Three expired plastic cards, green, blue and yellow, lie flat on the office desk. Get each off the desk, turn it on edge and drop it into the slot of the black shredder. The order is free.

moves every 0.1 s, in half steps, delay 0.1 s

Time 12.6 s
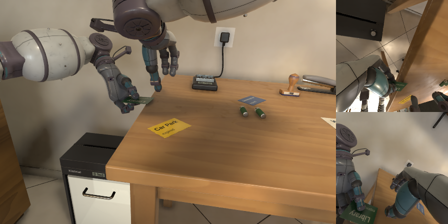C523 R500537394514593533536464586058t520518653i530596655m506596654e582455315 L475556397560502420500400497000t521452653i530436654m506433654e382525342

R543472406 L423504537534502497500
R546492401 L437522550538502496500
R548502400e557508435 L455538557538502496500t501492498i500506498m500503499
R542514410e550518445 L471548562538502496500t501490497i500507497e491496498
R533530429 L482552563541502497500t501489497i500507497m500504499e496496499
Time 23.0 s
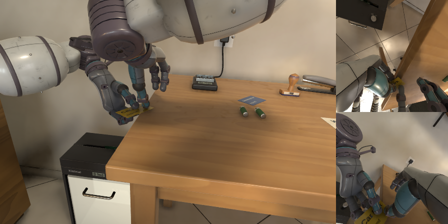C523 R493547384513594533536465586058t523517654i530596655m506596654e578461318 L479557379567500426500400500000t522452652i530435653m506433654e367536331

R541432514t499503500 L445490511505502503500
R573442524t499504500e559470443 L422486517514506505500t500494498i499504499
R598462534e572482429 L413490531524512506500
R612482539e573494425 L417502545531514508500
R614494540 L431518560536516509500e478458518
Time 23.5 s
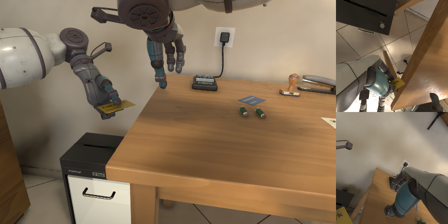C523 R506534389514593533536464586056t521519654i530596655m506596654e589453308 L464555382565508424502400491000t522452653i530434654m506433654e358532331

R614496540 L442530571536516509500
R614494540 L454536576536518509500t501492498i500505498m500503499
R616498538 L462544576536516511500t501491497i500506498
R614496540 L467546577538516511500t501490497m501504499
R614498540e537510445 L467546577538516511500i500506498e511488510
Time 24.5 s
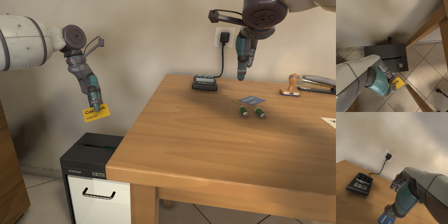C523 R563532408514594532536465587056t521520654i530596655m506596654e611454279 L439576419536563432506425434000t522452653i530435654m506434654e361519340

R580526528 L466550575538514511500
R552538517 L468552573540516510500
R525540510 L471556570539516508500
R507530504 L474566559539516508500
R500514500 L478580543537514509500
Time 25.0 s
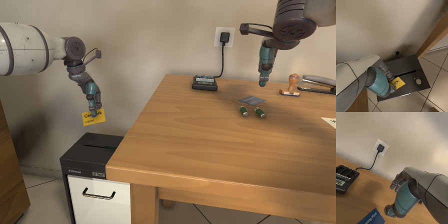C523 R581539414513594532536465587056t521520654i530596655m506596654e612457276 L430590438522584451500449414000t522452653i530435654m506434654e364518341

L483584523538514511500
L492578508540514510500e468536467
R500500500 L497560497537514509500
L504544491533514506500
L504528491524510504500t501492498
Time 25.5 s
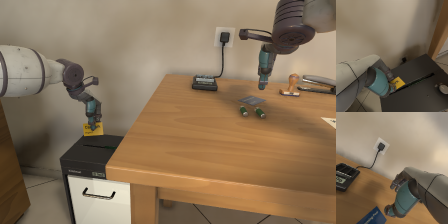C523 R581540414514593533536464586056t521520654i530596655m506596654e612458277 L425608446509597477491478403000t522452653i530435654m506434654e360526336

L505516495t501491497
Li500505498
Lt501493498i500504498m500502499
hold
hold
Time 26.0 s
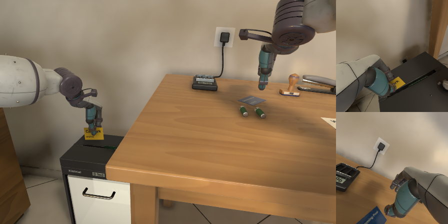C523 R581541414514593533536464586056t521520654i530596655m506596654e612458277 L426612445507599487487488402000t522452653i530435654m506434654e357529332

R501516496 L509514504
R502532491 L516528506500498500500
R504540491 L515540502
R504530493 L506542498
R501522496 L498544494
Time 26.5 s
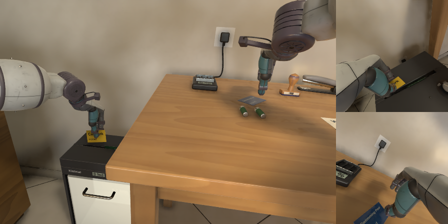C523 R581545413514593533536464586056t521520654i530596655m506596654e612460277 L428616446507599487488488401000t522452653i530434654m506434654e361531333

R499516498 L501538496
R500512500 L499524498
hold
L500502500
hold
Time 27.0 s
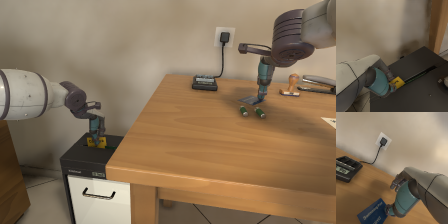C523 R582548413514593533536464586054t522522653i530596655m506596654e612461277 L428624445507599487488488401000t522452653i530434654m506434654e364534332

Rt500497500
R492506502 Lt500497499i500502499m500501499
R475506507t500496500 L500498500t499500500i500501500m500501500
R450506505 Lt500501500i500499500m500499500
R425506497e485506529 L498498501
R412508482t501495500e488510524 L498488501t500501500i500499500m500498500
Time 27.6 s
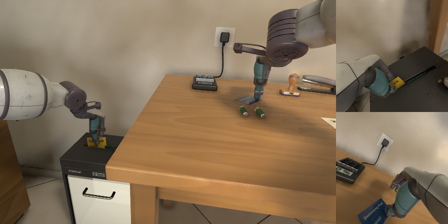C523 R577548413513593533536465586054t521522653i530596655m506596654e611461280 L428624445507599487488488401000t522453653i530434654m506434654e364534332

R409508468 L500470500t500501500i500499500e483484505
R411508460 L503446497496498499500t500505500i500495500m500495500
R412506457t501493501 L506424492484494496500t500509500i500490500m500491500
R414506457 L512416482474490495500i500490500m500490500
R414508457t502493501 L516414473467488492500
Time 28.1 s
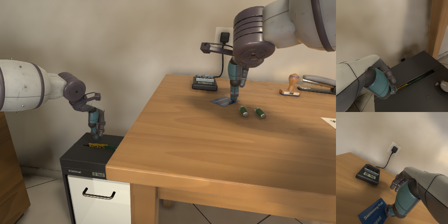C523 R556548406514593533536464586054t521522653i530596655m506596654e608462285 L428614444508598484490485402010t522458653i530428654m506428654e360530333

R412508457t502493501 L521420463463486493500e502464522
R412508457 L525428454461486492500e503468520
R412508457 L530434449461488492500
R414510457 L532442442463488491500
R414510457t502493501 L537446436463486491500
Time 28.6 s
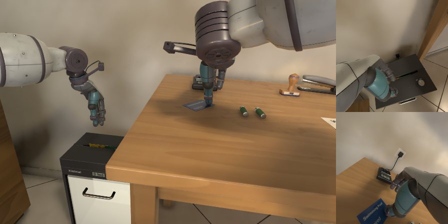C523 R534548396514593533536464586055t521520653i530596655m506596654e603462292 L434594433518589458499457410021t522463653i530422654m506421654e359522337

R414510457 L536452433461486492500
R412510457e461514550 L538454432461488492500
R412510457t502492500e454518554 L538456432461488492500
R412510455e452520554 L538454432461486492500
R412510455 L535456431461486492500
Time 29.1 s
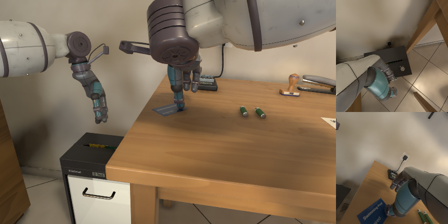C523 R513548385513593533536464586054t521521653i530596655m506596654e595464303 L443581415531570436504432427021t522463653i530422654m506421654e360522338

R419510460t502491500 L535454431461486492500
R431510465 L535456431461488492500e501508498
R447510473 L537456430461488492500
R461510479t501492501 L540458431461488492500
R476510488t501491501 L546460432461486492500
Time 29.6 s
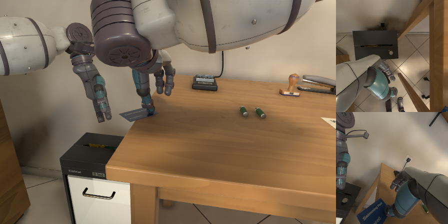C523 R495548376513593533536464586055t522521653i530596655m506596654e584467314 L453568397543545422506412453021t522463653i530422654m506421654e360524337

R488510493 L551462435463486491500
L553470442463486491500
L552480455461486492500
R500510500t500491501 L546490471463488491500
L537500484467490492500
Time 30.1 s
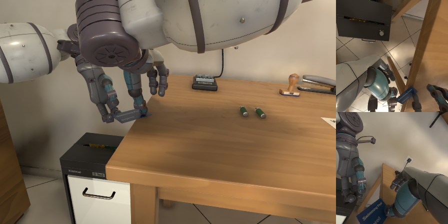C523 R492548375513593533536464586055t522520653i530596655m506596654e581467316 L466558382556516419504402483021t522463653i530422654m506421654e363531334

L523502494478492494500
R500510500 L512504497489496497500
hold
Rt500491501
hold
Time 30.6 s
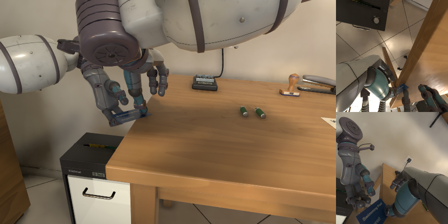C523 R492548375513594533536465586055t522520654i530596655m506596654e581467316 L471557379561500420500400500021t522463653i530422654m506421654e367535332

hold
hold
Rt499490500
L499502502
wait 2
Rt499491500 L501500502
hold
Rt499491499 L502500499
R506512498 L511502487
R510510497 L519500472
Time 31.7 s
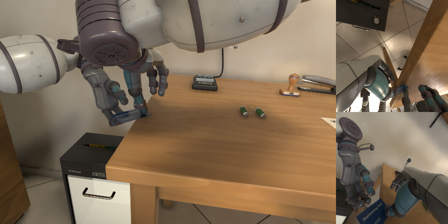C523 R492548375513594533536465586056t521520653i530596655m506596654e581467316 L471557380561500420500400500021t522463653i530422654m506421654e367535333

R510510497 L527500462
L527500462t499498500m500501500e493510489
Rt498493501 L524502467t499495500i500504500m500505500
Rt497493501 L517500477
L509500487t500496500i500504500m500505500
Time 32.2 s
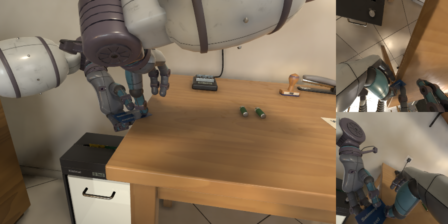C523 R493548375513594533536465586057t523518653i530596655m506596654e582467316 L477557371560501420500400499018t521461653i530422654m506423654e366537330

Rt497494501 Lt500496500i500503500m500505500
Rt497494501 Lt500496500i500503500m500505500
Lt500496500i500504500m500505500
Rt496494500 Lt500501500i500504500m500505500
Li500505500m500505500
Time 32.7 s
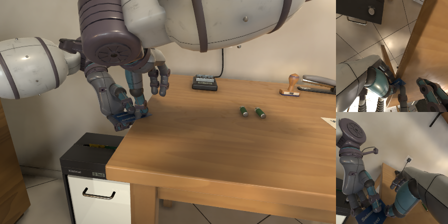C523 R492548375513594533536465586057t522519654i530596655m506596654e582467316 L478557370561501421501400499007t521456653i530427655m506431654e366538330

Rt496494500 Li500506500
Li500506500
Lt500498500i500502499
R504506501t496495500 L506498498t500493498i500504498m500502499
R506494500 L502498499t501489497i500507497m500503499
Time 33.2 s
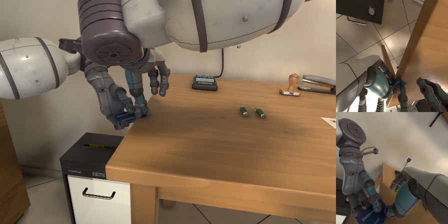C523 R492548375513594533536465586057t522519654i530596655m506596654e582467316 L478557370561501420501400500004t521457653i529431655m506436654e366538330

R508476500 L490498501t501487496i500508497m500504498
R512454497t498498500 L470494504
R524436496t502504500 L443490511504502501500
R542430493t503505500 L421488521513506503500t501492498i500502499
R562434492 L416494535524510506500t501494499m500503499
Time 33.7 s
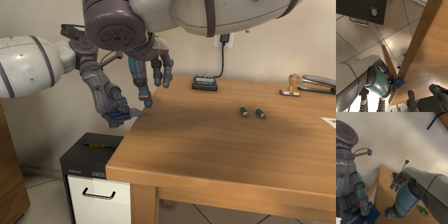C523 R495540374514593533536464586060t519515654i530596655m506596654e585462313 L472556371560501420501400499000t521453652i529435653m506436654e362537329

R576442490 L423504552531514508500i500503499
R576454490e568480420 L441518567536516509500t500493498i500504499
R568468492 L459532579536518511500t500492497i500505498m500503498
R554478494 L475542583536518511500t501491497i500506498m500504498
R540486496 L483548585536516511500
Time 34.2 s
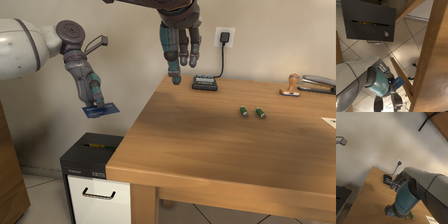C523 R512526372514593533536464586056t521519654i530596655m506596654e600454295 L454559384550526417505404473000t522453653i529435654m506437654e356527332

R524490498 L485546585537516509500t501490497i500506498e523474531
L485544585538516511500
L485546585538514511500
L487546584540514510500
L487548582540516510500
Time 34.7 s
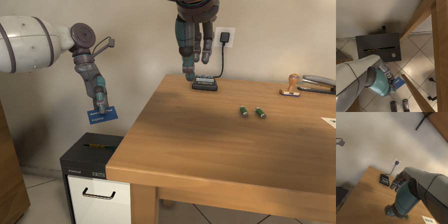C523 R518524371514593533536464586056t521519654i530596655m506596654e605454289 L449572406535554423507417445000t522453653i530435654m506437654e364521340

L487546582540516510500
L489548582538514511500
L487550582537514509500e521492509
L486552580539516508500e519494507
L485556576540516510500
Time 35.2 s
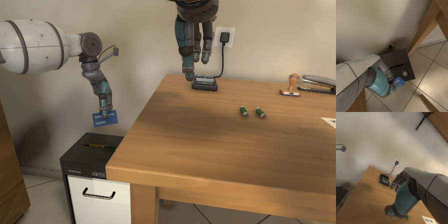C523 R518524371514593533536464586056t521519654i530596655m506596654e604454289 L444585427520578440504438421000t522453653i530435654m506437654e371518343

L488568563540514510500
L492580548540514510500
L495586528540516510500
L499578511539516508500
L501562498535514507500
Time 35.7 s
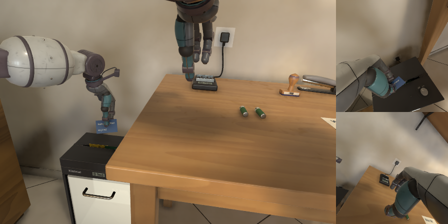C523 R518524371514593533536464586056t521519654i530596655m506596654e604454289 L440602443506594466496466406000t522453653i530435654m506437654e374522342

L504544491533512506500e462526475
L504526491524510504500t500492497i500505498
L502516493t500494498i500504498
L501508498i500504499m501503499
L502504499500500500500
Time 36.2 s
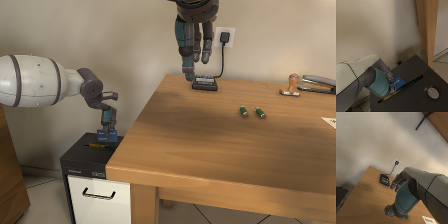C523 R518524371514593533536464586056t521519654i530596655m506596654e604454289 L440613443498599488487488402000t521453653i530436653m506437654e367528337

hold
L500500500
hold
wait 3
L502498499
hold
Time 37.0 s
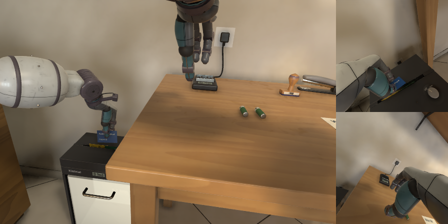C523 R518524371514593533536464586056t521519654i530596655m506596654e604454289 L440613443498599488487488402000t522454653i530436654m506437654e367528337

hold
hold
L505512505500504500500
L509522510500508500500
L508534508500508500500
L502536501
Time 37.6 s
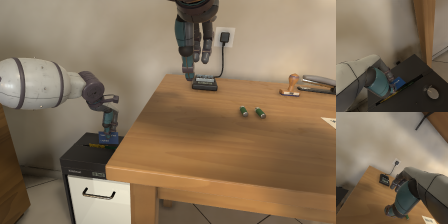C523 R518524371514593533536464586056t521519654i530596655m506596654e604454289 L442616444498599488484487402000t522454653i530436654m506437654e369529337

L501538496
L499532496
L499520498
hold
hold
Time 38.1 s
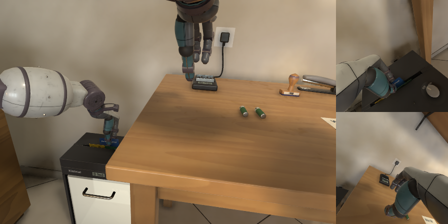C523 R518524371514593533536464586056t521519654i530596655m506596654e604454289 L442623444498599488483488402000t522454653i530436654m506437654e373532336

L499500498
hold
Lt500497499i500502499m500501499
Lt501500500i500500501m500501500
L500498500t500501500i500499500m500499500
